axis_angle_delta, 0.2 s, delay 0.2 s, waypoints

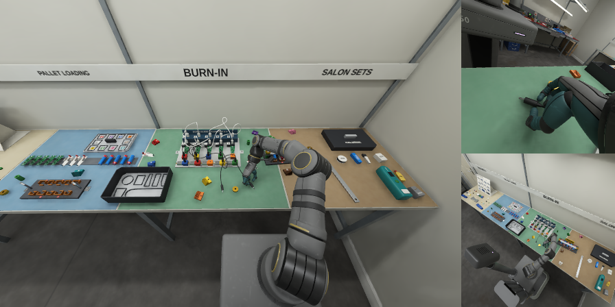R 432 55 12, -27 -20 -94, -59 80 0, 9, tips 14 24 90, 14 55 92, 6 36 62. Base. Head 0 48. Camera 19 159 699, 67 0 -74, 0 -100 0

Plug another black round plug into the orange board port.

position: -0.2 -0.2 -0.8; rotation: -0.19 -0.08 -0.98 0.2; gripper: 0.9; thumb: 0.0 -0.1 0.0; index: 0.0 0.0 0.0; middle: 0.0 0.0 0.0
base: 0.0 0.0 0.0
